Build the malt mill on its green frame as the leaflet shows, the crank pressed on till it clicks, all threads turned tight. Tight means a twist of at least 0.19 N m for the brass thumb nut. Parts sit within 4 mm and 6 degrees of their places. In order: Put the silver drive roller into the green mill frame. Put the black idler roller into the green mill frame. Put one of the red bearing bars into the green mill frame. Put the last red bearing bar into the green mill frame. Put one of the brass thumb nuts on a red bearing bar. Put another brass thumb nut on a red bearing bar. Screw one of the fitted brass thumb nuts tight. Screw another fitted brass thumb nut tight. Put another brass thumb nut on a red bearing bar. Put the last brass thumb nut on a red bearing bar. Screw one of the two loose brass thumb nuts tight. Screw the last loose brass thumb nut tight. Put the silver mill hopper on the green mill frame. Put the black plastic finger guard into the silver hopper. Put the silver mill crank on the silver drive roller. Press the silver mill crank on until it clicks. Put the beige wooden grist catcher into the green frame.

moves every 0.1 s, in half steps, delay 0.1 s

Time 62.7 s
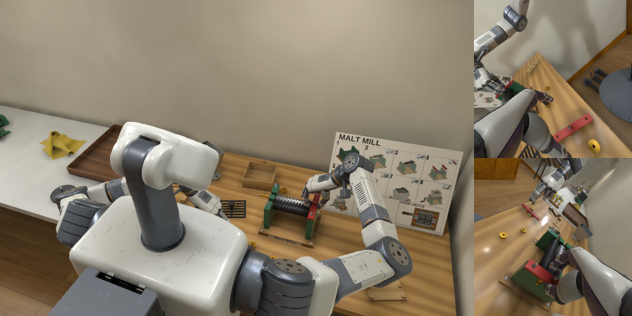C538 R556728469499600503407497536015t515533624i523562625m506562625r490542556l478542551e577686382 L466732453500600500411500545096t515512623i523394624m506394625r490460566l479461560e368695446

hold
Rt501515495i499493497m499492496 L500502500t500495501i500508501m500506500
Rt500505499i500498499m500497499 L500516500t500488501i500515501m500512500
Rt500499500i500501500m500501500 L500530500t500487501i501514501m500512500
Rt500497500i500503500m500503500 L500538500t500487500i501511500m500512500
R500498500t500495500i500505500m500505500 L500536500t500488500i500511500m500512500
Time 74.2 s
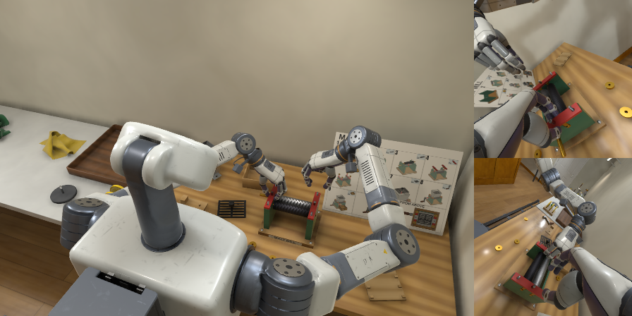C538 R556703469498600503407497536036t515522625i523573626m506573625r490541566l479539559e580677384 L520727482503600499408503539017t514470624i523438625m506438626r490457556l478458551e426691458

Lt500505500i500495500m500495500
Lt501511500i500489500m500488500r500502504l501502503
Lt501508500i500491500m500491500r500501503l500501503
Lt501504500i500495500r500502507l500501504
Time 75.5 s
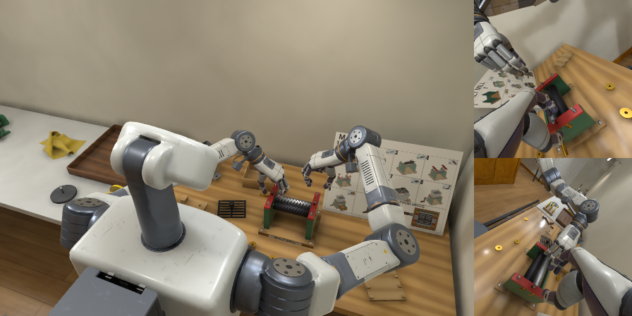C538 R556703469498600503407497536037t515521625i523573626m506573625r490541566l479539559e580677384 L520722482503600499408503539037t515479624i523427625m506427625r490459566l479461559e426688460

R480508493 L456440483500494500500
R456516486 L413466463501488502500
R427526476499502498500 L384490452499484503500
R405534473 L375502448498482501500
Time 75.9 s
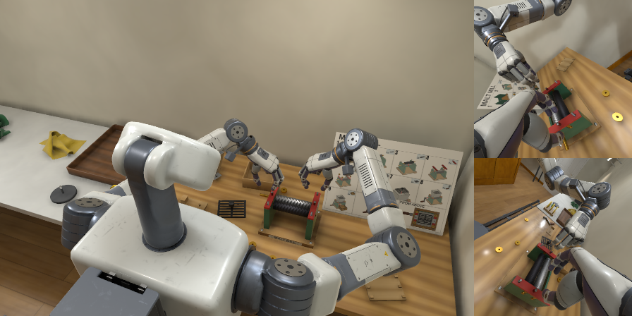C538 R550705467498600503407497536037t515521625i523573626m506573625r490541566l479539559e580681382 L509712477503600500406502534037t515479624i523427625m506427625r490460566l479461559e410690461

R392546466497502499500 L375522448498482501500
R387552464497502499500 L381540450499482503500
R387560464497502499500 L389562452499484503500
R388566466498502501500 L396576457499486503500e377512443
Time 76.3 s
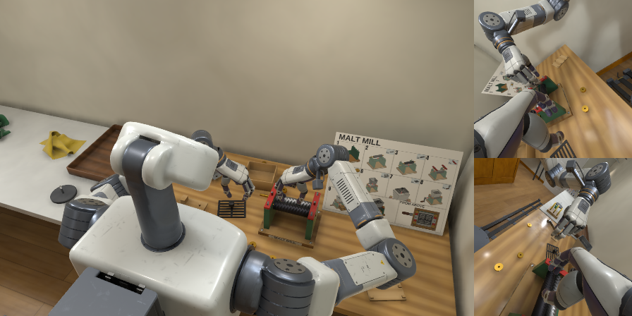C538 R528715460500600502407499538037t515521625i523573626m506573625r490541566l479539559e577689379 L484717467502600500402502521037t515479624i523427625m506427625r490460566l479461559e382696453

R395574467498502501500 L404590459499488503500
R406582470498502501500 L413594463499488503500
R428590478 L422588466498488501500
R450594484 L429580471498490501500
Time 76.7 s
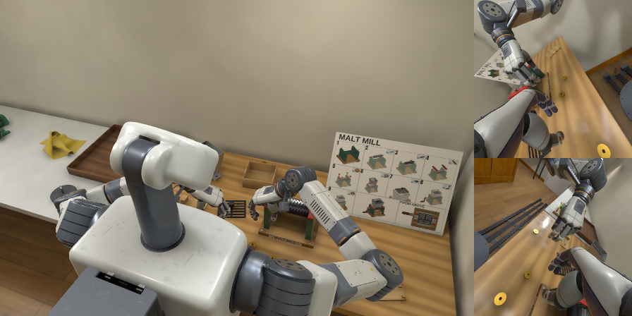C538 R507730453500600500408500539037t515521625i523573626m506573625r490541566l479539559e571699378 L464735458501600500401501512037t515479624i523427625m506427625r490460566l479461559e361697439

R475584491 L441566476500492500500
R488570495 L454552480501494502500
R497552499 L467538486501496502500
R500534500e498504497 L478526489
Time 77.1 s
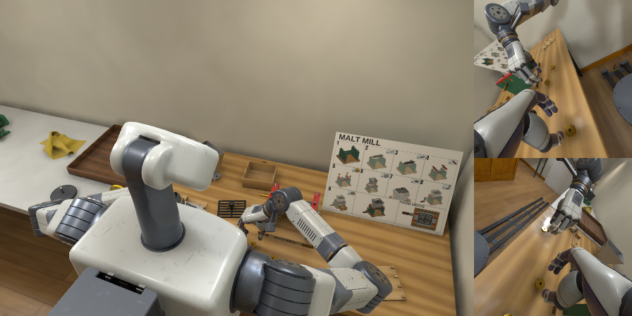C538 R501747451500600500408500539037t515521625i523573626m506573625r490541566l479539559e567705375 L453748453500600500400500507037t515479624i523427625m506427625r490460566l479461559e351694432

R500516500499500498500 L488514495500498500500
hold
hold
hold
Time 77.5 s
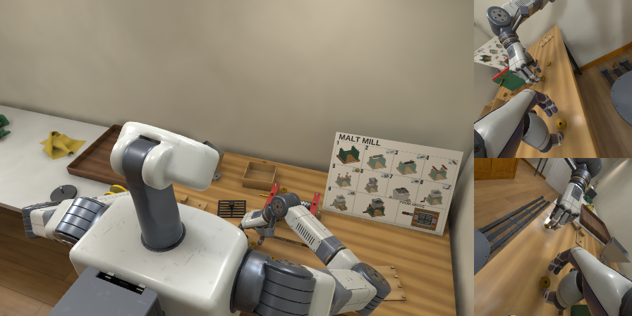C538 R501750451500600500408501539037t515521625i523573626m506573625r490541566l479539559e567705376 L451750452500600500400500506037t515479624i523427625m506427625r490460566l479461559e350693431

R503502501 L500502500
R503508501 L500506500
R502512499501502502500 L502510499
R500512500 L502512499
R500512500 L499512498
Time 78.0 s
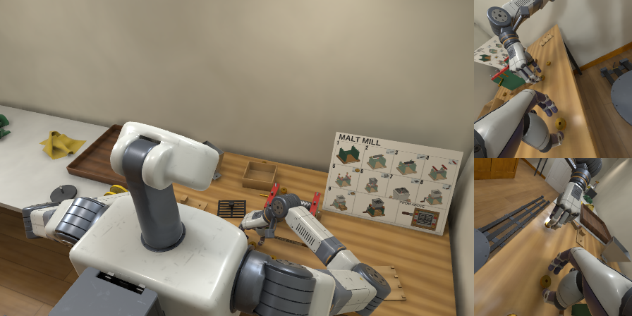C538 R502752451500600500408500540037t515521625i523573626m506573625r490541566l479539559e567705375 L451752452500600500400500506037t515479624i523427625m506427625r490460566l479461559e350694430

R500512500 L499512498
R500512500 L500512500
R500512500 L501512502
R500510500 L501512502
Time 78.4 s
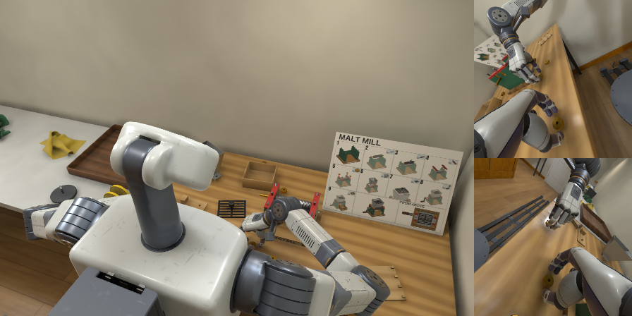C538 R502754451500600500408500540037t515521625i523573626m506573625r490541566l479539559e566706374 L451754452500600500400500506037t515479624i523427625m506427625r490460566l479461559e350695430

R500510500 L500510500
R500510500 L500508500
R500510500 L500508500
R500508500 L500508500
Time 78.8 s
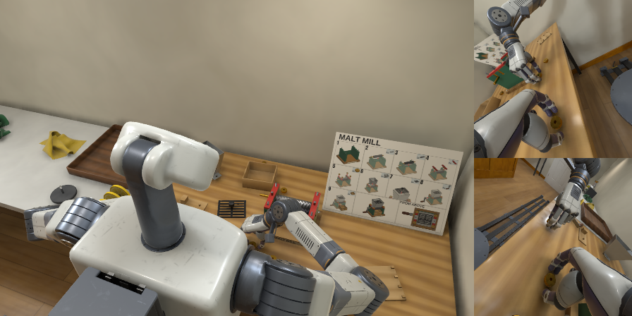C538 R502756451500600500408500540037t515521625i523573626m506573625r490541566l479539559e566707374 L451756452500600500400500506037t515479624i523427625m506427625r490460566l479461559e351696429

R500500500 L500498500
Ri501500500
hold
hold
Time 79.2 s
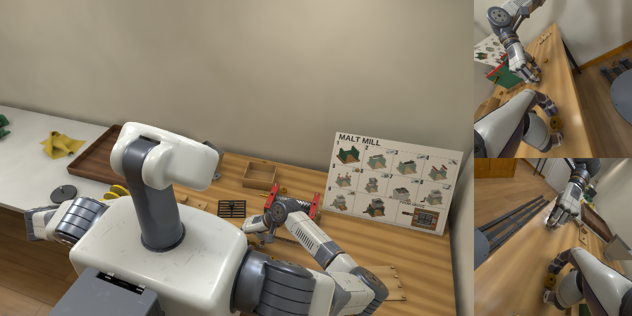C538 R502756451500600500408500540037t515521625i524572626m506573625r490541566l479539559e566707374 L451756452500600500400500506037t515479624i523427625m506427625r490460566l479461559e351696430

hold
hold
L500502500
L500504500
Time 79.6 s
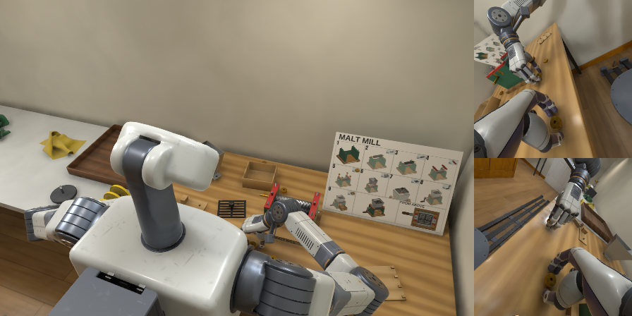C538 R502756451500600500408500540037t515521625i524572626m506573625r490541566l479539559e566707374 L451756452500600500400500506037t515479624i523427625m506427625r490460566l479461559e351696429

L500506500
L500500500
hold
hold
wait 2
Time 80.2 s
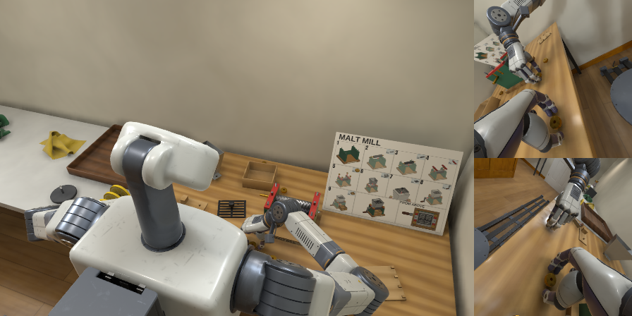C538 R502756451500600500408500540037t515521625i524572626m506573625r490541566l479539559e566707374 L451756452500600500400500506037t515479624i523427625m506427625r490460566l479461559e351696429

hold
Rt500502500i500498500m500499500 Lt500499500m500501500
Rt500506500i500494500m500495500 Lt500495500i500504500m500505500
hold
Rt500505500i499494500m500495500 Lt500495500i500504500m501505500
Rt500505500i499493500m500495500 Lt500496500i500504500m501505500
Rt500505500i500494500m500495500 Lt500496500i500504500m500505500
